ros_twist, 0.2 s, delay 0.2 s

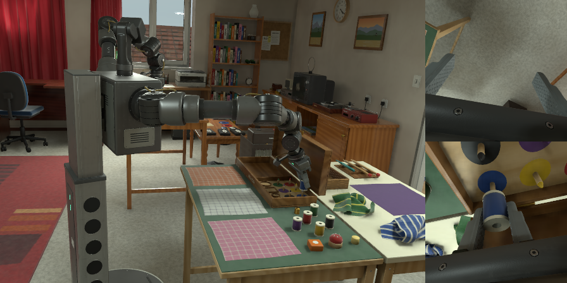R 682 -402 83, 37 -13 -92, 32 95 0, 31. L 356 423 317, 0 0 -100, 0 100 0, 110. Base. Camera -403 -1409 642, 51 82 -27, 86 -51 5

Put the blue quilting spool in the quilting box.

right_twist: {linear: {x: 0.000, y: 0.000, z: -0.021}, angular: {x: 0.00, y: 0.00, z: 0.00}}
right_gripper: {position: 0.025}
left_twist: {linear: {x: 0.000, y: 0.000, z: 0.000}, angular: {x: 0.00, y: 0.00, z: 0.00}}
left_gripper: {position: 0.110}
cmd_vel: {linear: {x: 0.000, y: 0.000}, angular: {z: 0.00}}
